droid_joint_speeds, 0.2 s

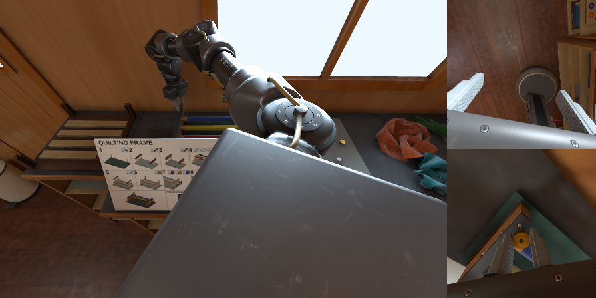R joints 90 46 -115 42 -73 18 -81, 574 -592 148, 0 0 -100, -17 -99 0, 24. L joints 135 33 -130 94 -76 35 142, 539 333 418, 0 0 -100, 0 -100 0, 110. Torso joints 864. Base. Head -64 53. Camera 82 -67 702, 26 -55 -80, -90 -44 0

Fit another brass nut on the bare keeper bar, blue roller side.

[-0.05, -0.16, -0.11, -0.32, 0.03, 0.18, -0.12, 1.00, 0.01, 0.00, 0.01, 0.02, 0.00, 0.00, 0.02, 0.00, 0.000, 0.000, 0.000, 0.00, 0.00, 0.00]
